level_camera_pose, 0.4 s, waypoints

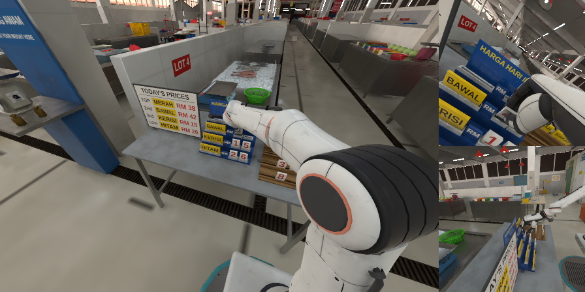R 110 470 677, 10 95 30, 32 -31 90, 3, tips 21 52 176, 34 76 178, 9 77 177, -14 60 79, -31 59 72. Base. Head 20 42. Camera 637, 0 67 75, 100 0 0
R527617419510595530532469590003t500500500i500500500m500500500r500500500l500500500 B500500500 E500500

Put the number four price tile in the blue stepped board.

R527620419508595530533469589000t501511497i498494498m499494497l501500500 E499500
